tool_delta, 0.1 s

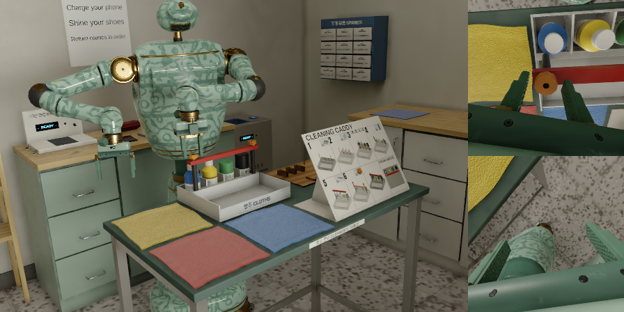R -455 496 1548, 2 99 -16, -100 0 -9, 110. L -165 413 1503, 1 100 -1, 93 -1 36, 48. Base. Camera 610, -1 27 96, 100 5 0

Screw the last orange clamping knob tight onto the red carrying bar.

R500500500 L499501499499500440500 B500500500
